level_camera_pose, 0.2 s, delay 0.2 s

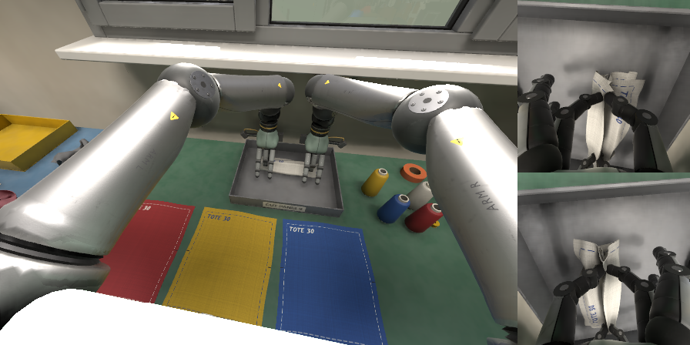R 197 530 501, -2 99 -10, -16 -11 -98, 0, tips 0 -7 144, 23 78 145, 0 10 145, -23 78 145. L 29 532 528, -2 99 -11, 15 11 98, 0, tips 0 10 144, 23 -78 145, 0 -7 145, -23 -77 145. Base. Camera 1372, 0 75 66, 100 0 0
R549633375498599490484489402000t500500500i500500500m500500500r500500500 L507633382498599489515511598000t500500500i500500500m500500500r500500500 B500500500

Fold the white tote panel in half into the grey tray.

R549634376498599490484490402000t500521488i500501500m500469482 L507635383498599490515511598000t500481490m500528482r500500499
